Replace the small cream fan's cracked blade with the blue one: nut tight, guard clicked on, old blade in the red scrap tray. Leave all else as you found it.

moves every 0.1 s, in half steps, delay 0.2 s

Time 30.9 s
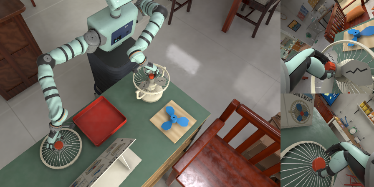C558 R388783345500600500446500416058t513504605i518575606m503575606e376718433 L517761443500600500400500502023t512479604i518443605m503443605e528698508

Lt505488497
Lt504489498i500506499m500503499
Lt502496499i500502499m500501499
L502496501500502500500t499500500i500500499m500499500
Lt500501500i500499500m500499500
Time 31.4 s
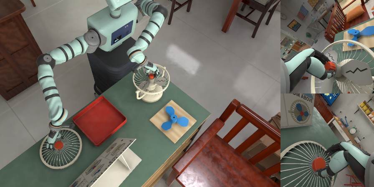C558 R388783345500600500446500416058t513504605i518575606m503575606e376718433 L517761443500600500400500502024t512479604i518442605m503443605e528698508

L499496502500506500500t500502500i500498500m500498500
L499498502500540500500t501502500i500497501m500497500
L499498504500582500500t501504500i500496500m500495500
L500498506500604500500m500496500
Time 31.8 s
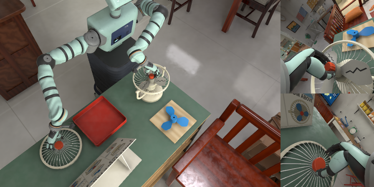C558 R388784345500600501446501416058t513504605i518575606m503575606e376718433 L517761442500600500403500524030t512482604i518439605m503440605e532698509

L500498506499608502500i500498500
L500496506499610502500
L501496504500610500500
L501498504500610500500
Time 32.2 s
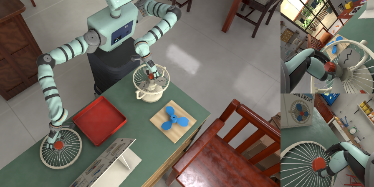C558 R388783345500600500446500416058t513504605i518575606m503575606e376718433 L517761443500600501452499588036t512485604i518437605m503436605e554709518

L501498504499610502500m501500500e555596531
L502498505499608502500
L503500503499608502500
L501498503501610503500
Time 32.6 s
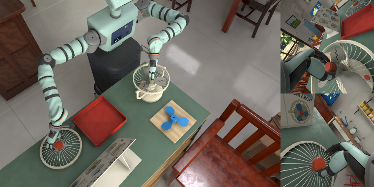C558 R388783345500600500446500416058t513504605i518575606m503575606e376718433 L517761443501600500523499597036t512485604i518437605m504436605e567727525

L501498503501610503500
L501498503499610502500
L501498503499606502500
L499496504501572503500
